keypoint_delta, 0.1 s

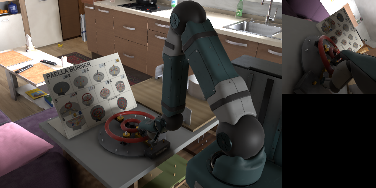R 34 711 949, 5 96 28, -68 -17 72, 8, tips 22 30 108, 19 61 108, 6 46 63. Base. Camera 751, 0 46 89, 100 -1 0

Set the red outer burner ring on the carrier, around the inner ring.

R498497499506502491490498508t496493499i498512499m500499506
